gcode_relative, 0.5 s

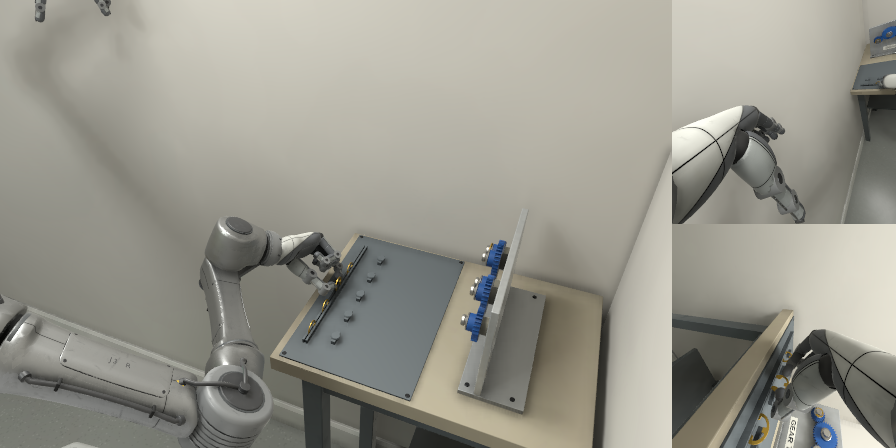R 693 -141 24, 51 -64 -58, 78 62 0, 10, tips 17 32 122, 18 69 124, 7 48 70, -11 45 63. L 396 405 451, 0 0 -100, -100 0 0, 104, tips 9 10 133, 25 -112 135, 6 -113 135, -11 -113 131. Base. Camera 280 -862 758, 40 71 -58, 87 -49 0

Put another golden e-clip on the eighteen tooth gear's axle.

T1 G91 G1 X3.0 Y-5.3 Z12.7 A4.3 B2.8 C0.2 S0.0
